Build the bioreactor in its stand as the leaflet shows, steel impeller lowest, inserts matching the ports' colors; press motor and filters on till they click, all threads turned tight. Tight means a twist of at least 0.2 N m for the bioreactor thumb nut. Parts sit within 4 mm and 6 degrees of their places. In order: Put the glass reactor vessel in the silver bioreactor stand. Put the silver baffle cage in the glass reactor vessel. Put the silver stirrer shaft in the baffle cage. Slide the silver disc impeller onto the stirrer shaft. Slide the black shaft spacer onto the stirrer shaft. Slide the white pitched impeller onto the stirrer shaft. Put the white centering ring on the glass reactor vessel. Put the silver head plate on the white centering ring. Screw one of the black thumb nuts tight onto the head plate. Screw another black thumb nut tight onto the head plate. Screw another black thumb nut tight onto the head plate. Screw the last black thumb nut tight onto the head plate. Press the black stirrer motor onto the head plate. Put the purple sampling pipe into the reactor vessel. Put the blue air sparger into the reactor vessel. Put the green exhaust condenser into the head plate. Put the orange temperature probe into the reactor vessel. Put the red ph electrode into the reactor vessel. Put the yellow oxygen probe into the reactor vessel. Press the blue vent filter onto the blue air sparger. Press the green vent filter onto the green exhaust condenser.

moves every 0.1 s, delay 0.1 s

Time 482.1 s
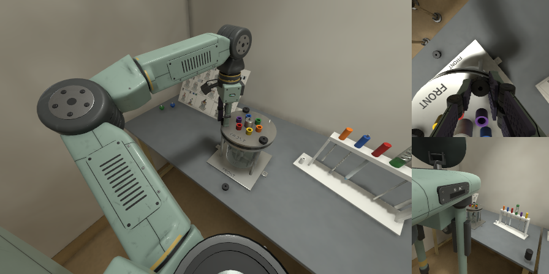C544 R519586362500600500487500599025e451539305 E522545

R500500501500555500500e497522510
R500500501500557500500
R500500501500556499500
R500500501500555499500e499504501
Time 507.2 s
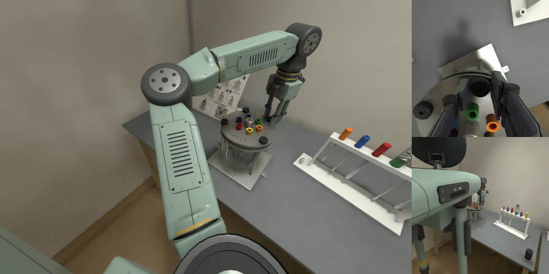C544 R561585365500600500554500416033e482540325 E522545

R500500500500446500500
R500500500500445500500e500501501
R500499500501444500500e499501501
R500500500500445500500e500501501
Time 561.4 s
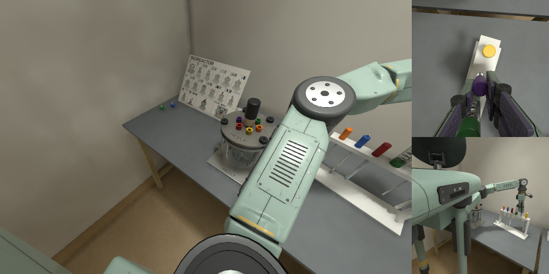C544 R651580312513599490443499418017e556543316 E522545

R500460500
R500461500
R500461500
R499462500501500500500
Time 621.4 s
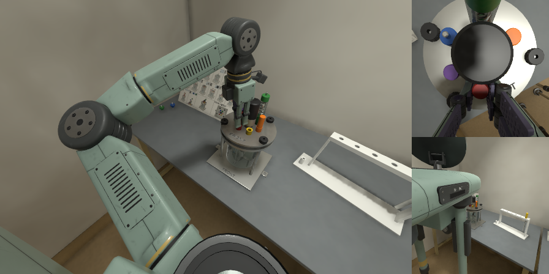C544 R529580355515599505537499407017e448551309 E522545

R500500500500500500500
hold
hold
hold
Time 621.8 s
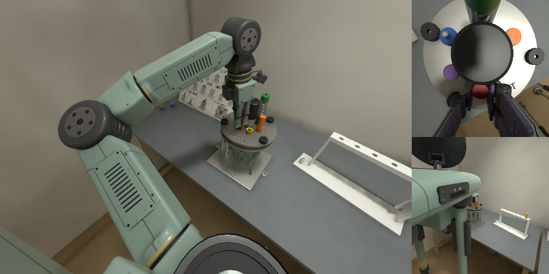C544 R529580355515599505537499407019e448551309 E522545

hold
hold
R500497500
R499492499
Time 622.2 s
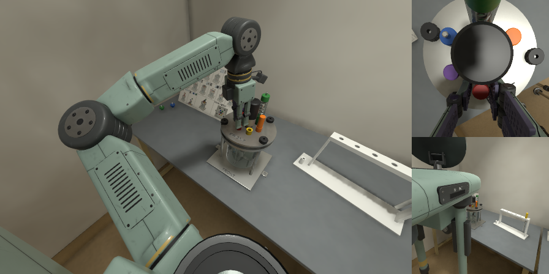C544 R529580355515599505537499407025e448551309 E522545

R497483499
R495472499
R496466498
R498465497
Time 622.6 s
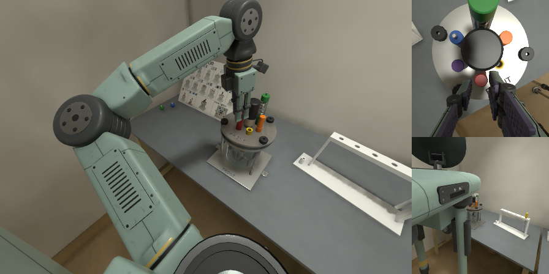C544 R528572355515599505537499407025e449548308 E522545

R504468496500501500503
R512472493
R523478489
R533484485500501500500
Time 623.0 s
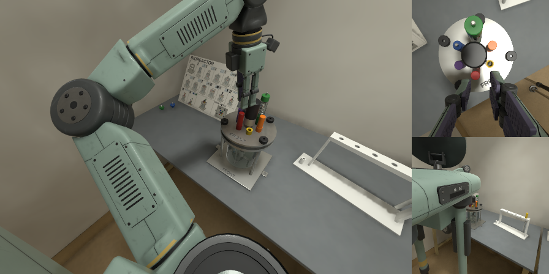C544 R531557352515599505536499407028e453540308 E522545

R540490482
R546495480500501500500
R549500479500501500500
R549503480500501500500e532496517
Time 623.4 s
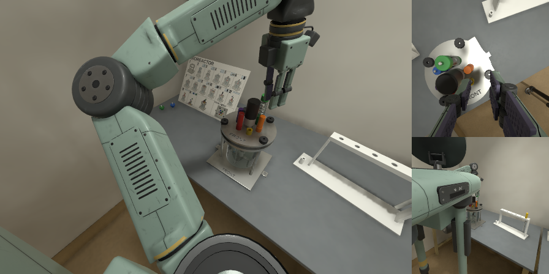C544 R547553345515599504535499406028e463533311 E522545

R548505480500502500500e535503521
R549506479e536500517
R548505479500501499500e538501515
R549504479e542504516
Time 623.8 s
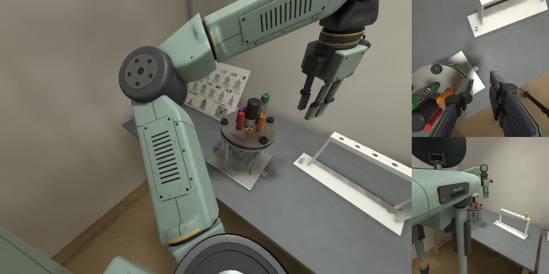C544 R571555335514599504533499405028e479531319 E522545

R549505480500501499500e543500511
R550506479501502500500e546502510
R549505478e549506510
R549505479500501499500e547503505
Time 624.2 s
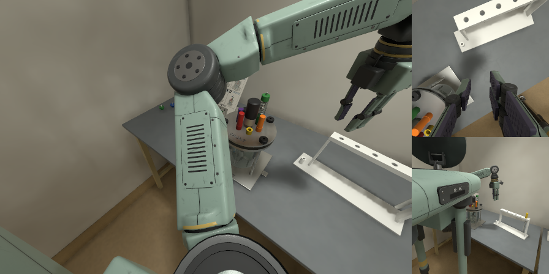C544 R593558326514599505531500405028e498532324 E522545

R549505480500501499500e545498498
R549505480500502499500e548504497
R549505479e551510497
R548505480500501499500e549508493
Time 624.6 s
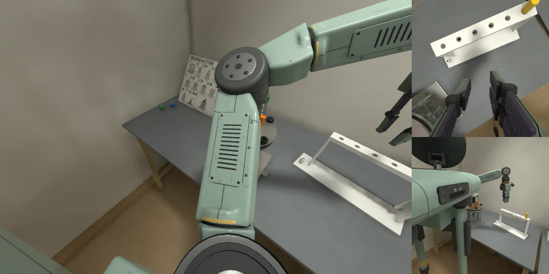C544 R615560317514599504529499404028e520533325 E522545

R548506480501501499500
R549506480501501499500
R550508479501502499500
R549511480
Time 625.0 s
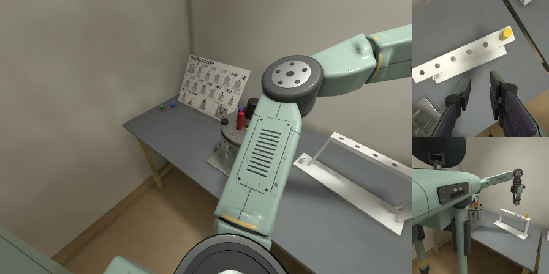C544 R636562308514599504527500404028e542535320 E522545

R545514483500501499500
R537516487500501499500
R526517492
R514515497
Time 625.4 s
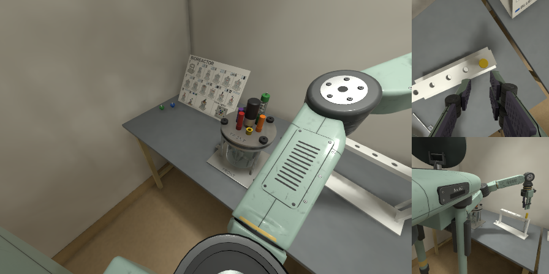C544 R654568301514599503525500403028e559538310 E522545

R505510501
R501504501
hold
hold
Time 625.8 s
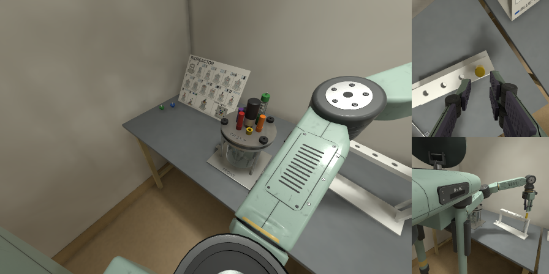C544 R656572301515599504525500403028e562540310 E522545

R500503501
R501508501
R502515502500501499500
R503520502
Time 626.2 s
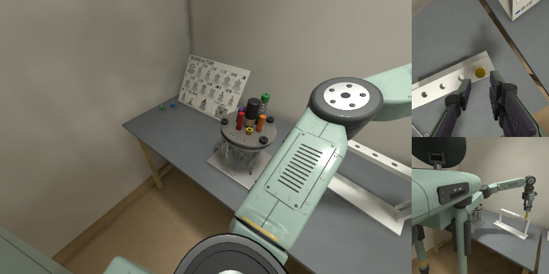C544 R656574301515599504525500403028e562541310 E522545

R503523502
R504523500
R503521501
R502516501
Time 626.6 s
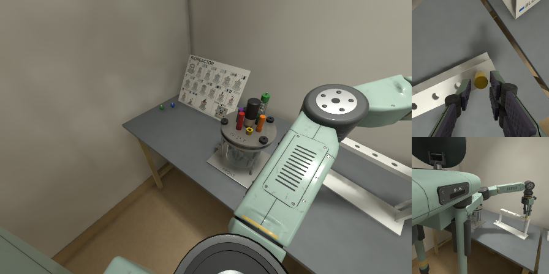C544 R658584302516599504525500403028e561545313 E522545

R502512501
R502509500
R501505500
hold
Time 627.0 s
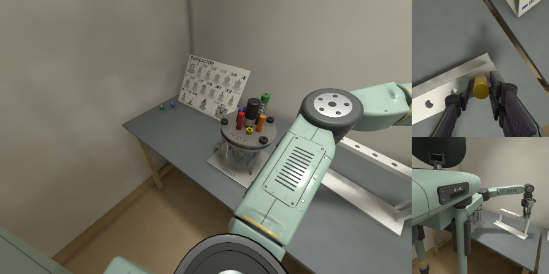C544 R658589302516599504525500403028e562548314 E522545

hold
R500500500500500500472
hold
hold
hold
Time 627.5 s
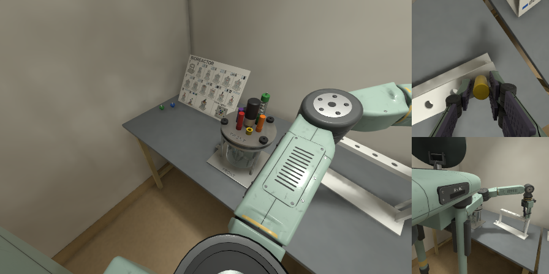C544 R658589302516599504525500403024e562548314 E522545

hold
hold
hold
hold
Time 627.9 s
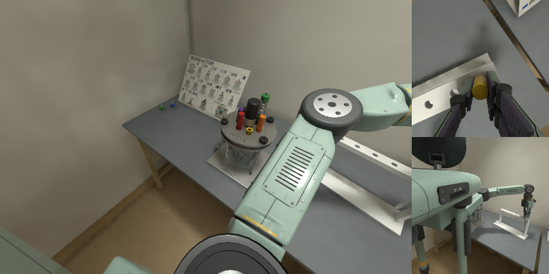C544 R658589302516599504525500403018e562548314 E522545

hold
hold
R500494500
R500487500
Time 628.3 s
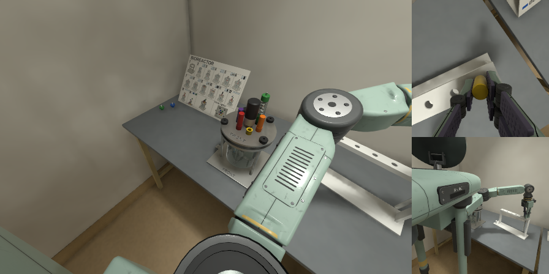C544 R658589302516599504525500403018e562548314 E522545

R500477500
R500468500
R500463500
R499462499
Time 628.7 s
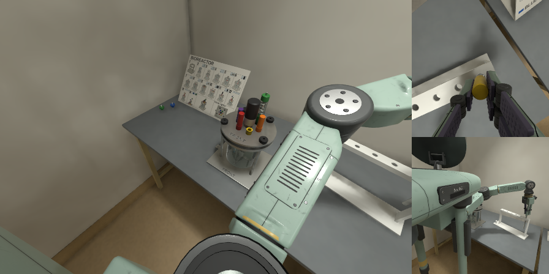C544 R659580302516599504525500403018e562544311 E522545

R500462500
R500462500
R500462500
R500463500
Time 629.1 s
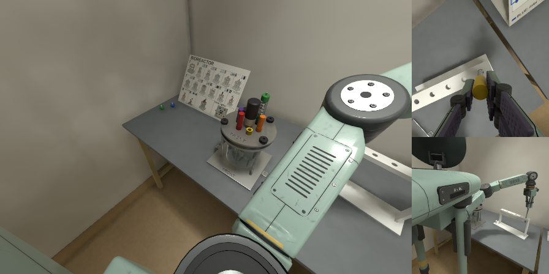C544 R658563302516599503525499403018e565537305 E522545

R498470500501499500500
R493476502
R481483506500497500500
R469487511500495500500
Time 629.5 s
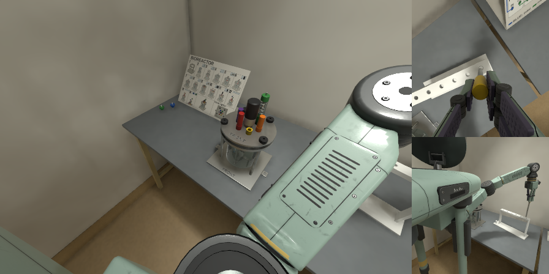C544 R657550302516599504525500403018e567531298 E522545

R458489514500495499500
R451491515499494499500
R448494516499494500500
R448495516499494500500
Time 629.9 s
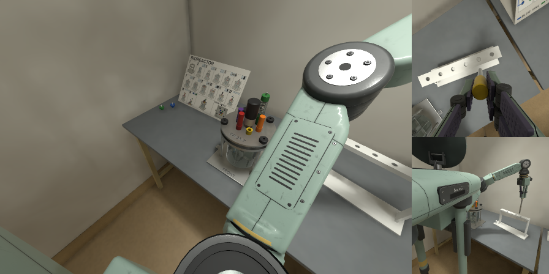C544 R640545307517598506533500406018e550527309 E522545

R449495517499494500500e452500521
R447495517499493500500e452502518
R448496516499493501500
R448497516500494501500
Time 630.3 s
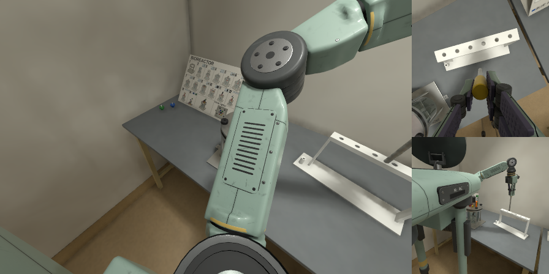C544 R618543314518598507541499409018e528526319 E522545

R447496517500494500500
R447496517499493500500
R449496517499494500500
R448497517499494500500
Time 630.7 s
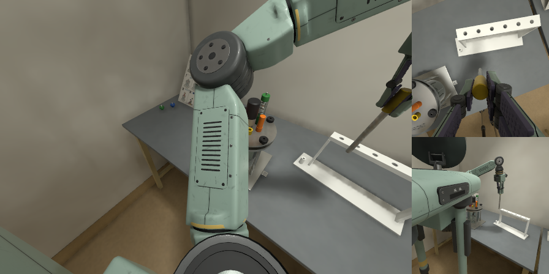C544 R596541321518598509550498413018e507527322 E522545

R447496516500493500500e457510500
R447496516500493501500
R448496517500494501500
R449496517500494501500
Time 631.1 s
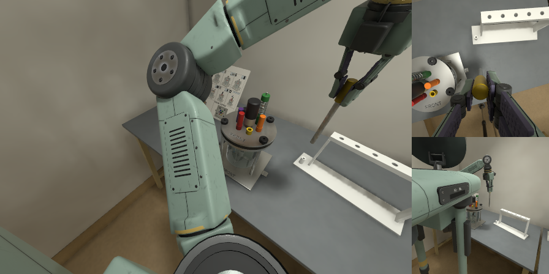C544 R573539328518598510558498419018e488531322 E522545

R449497518500493500500e457501483
R450497519500493500500e458500480
R454497521500494500500e467504485
R462500522500495501500e477505490
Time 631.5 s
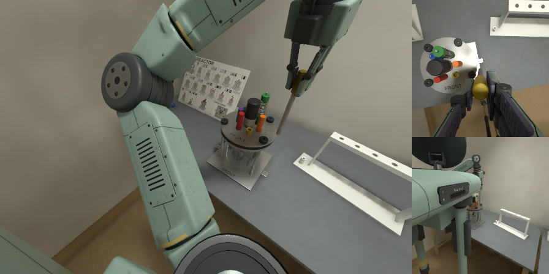C544 R551538336517598512566498425018e470533315 E522545

R473504524500495502500e487502493
R483506524499496503500e495500496
R492508518499497503500
R498509509500498502500
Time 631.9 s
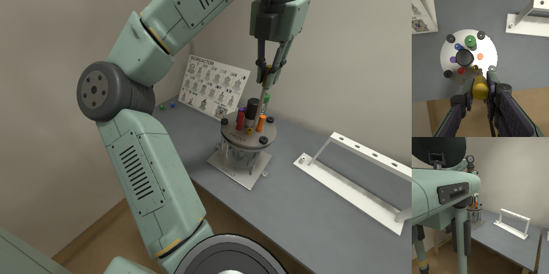C544 R538539346514598512571499429018e463535312 E522545

R500507503
R500502501
hold
hold
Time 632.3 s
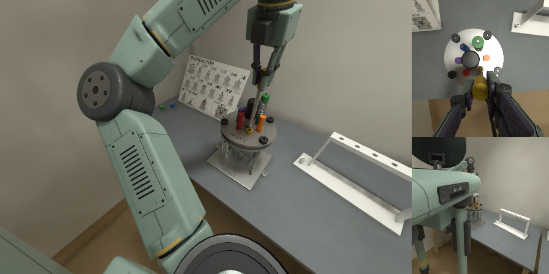C544 R537542348512599512572500431018e463535312 E522545

hold
R501501500
R501503500499500501500
R501504500
R501504500
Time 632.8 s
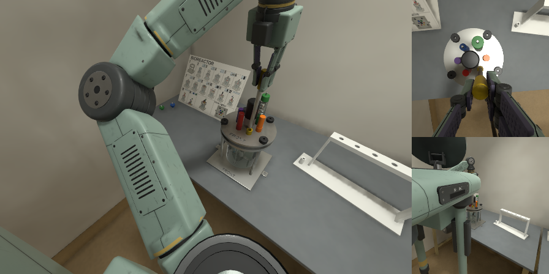C544 R538543348511599511572500431018e463535313 E522545

R500504500
R500504500
R500504500
R500504501
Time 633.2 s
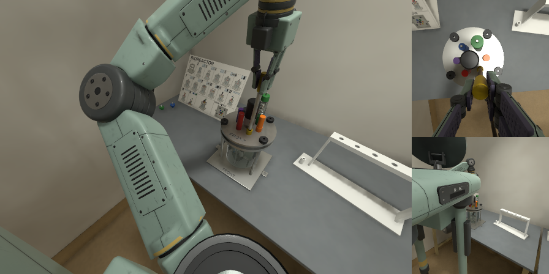C544 R538545348511599511572500431018e463536313 E522545

R500504501
R500503500
hold
hold
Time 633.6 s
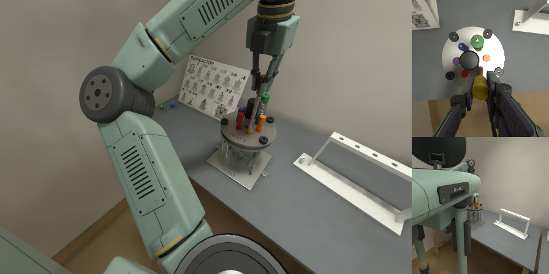C544 R538546348511599511572500431018e462537313 E522545

hold
R500504500e498499498
R500509500e495497495
R500515499e492498493
R500522499e490504495
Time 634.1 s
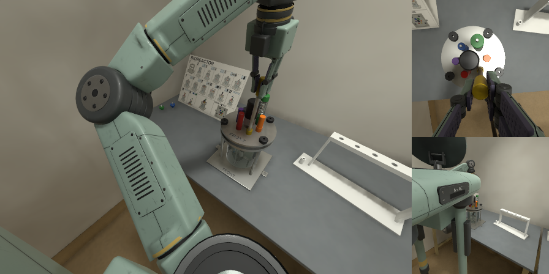C544 R538548348511599511572500431018e461537312 E522545

R500529500
R500532501499500500500
R500532500
R500532500
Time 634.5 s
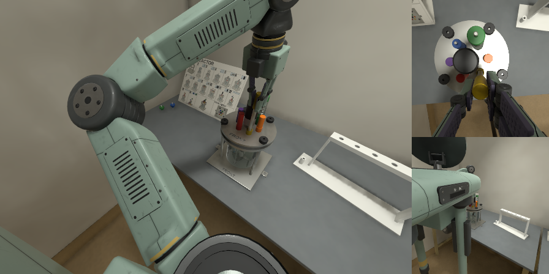C544 R538560348511599511572500431018e457541311 E522545

R499532499
R499530500
R500523500
R500516500
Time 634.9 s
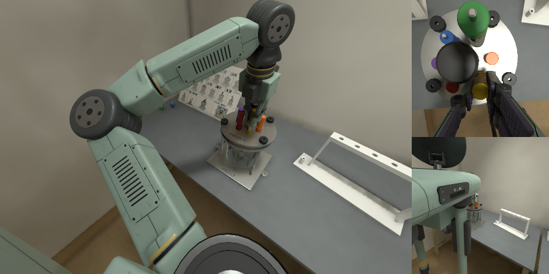C544 R538574348511599511572500431018e453548312 E522545

R500510499
R500507500
R500503500
hold
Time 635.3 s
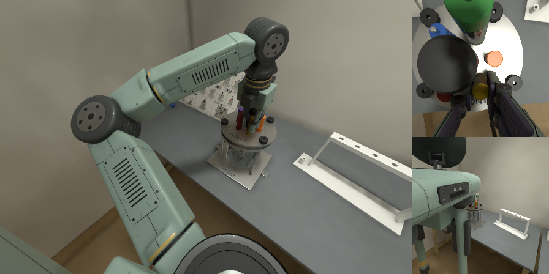C544 R538580348511599511572500431018e452551312 E522545

hold
R500500500500500500510
R500500500500500500507
hold
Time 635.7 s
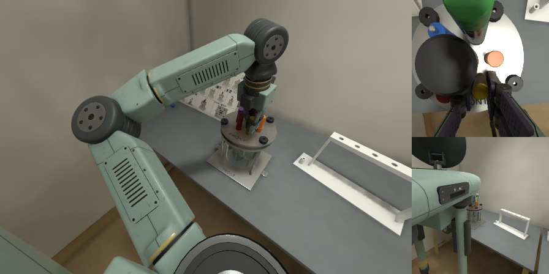C544 R538580348511599511572500431019e452551312 E522545

hold
R500497500
R499493499
R498486498
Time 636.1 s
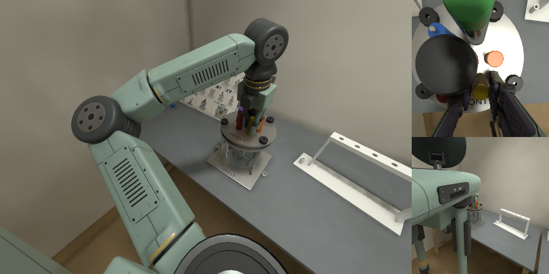C544 R538580348511599511572500431025e452551312 E522545

R497477498
R498471497
R498472497
R495478499
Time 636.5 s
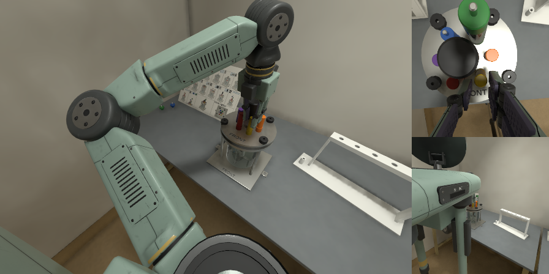C544 R537571347511599511572500431025e453546311 E522545

R490486502
R483492504
R473496508e484498484
R468498510e482495479
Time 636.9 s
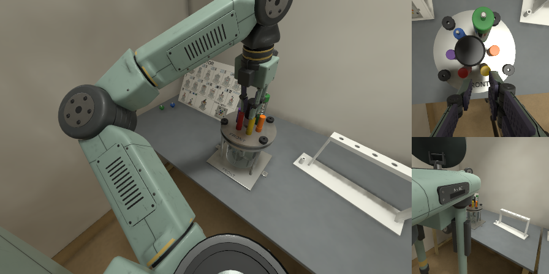C544 R532563348511599511572500431025e452544309 E522545

R467498510e483499482
R474499508
R483500505
R491500502
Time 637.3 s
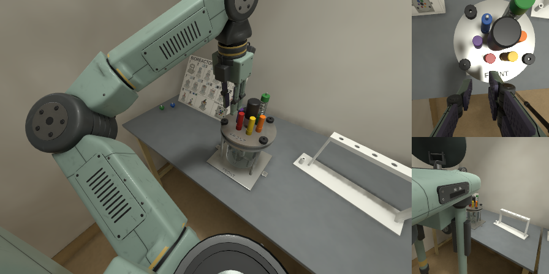C544 R519563352511599511572499431025e445544302 E522545

hold
hold
hold
R500500500 B502502500
B508507500
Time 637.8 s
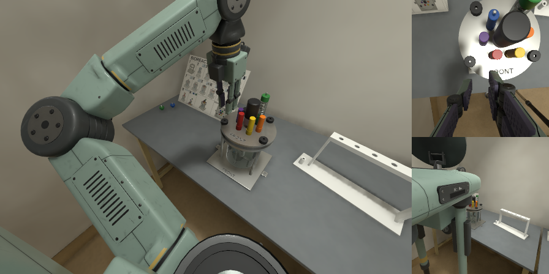C544 R517563352511599511572500431025e444544301 E522545

B516515500
B525522501
B533529501
B538534501
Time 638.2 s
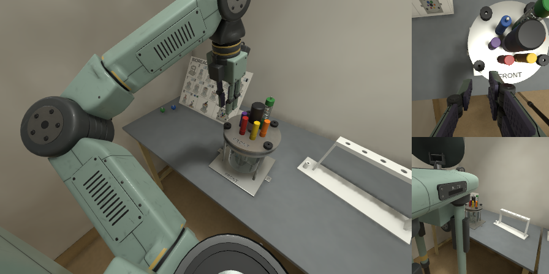C544 R517563352511599511572500431025e444544301 E522545

B541536501
B542538501
B543538501
B541536500
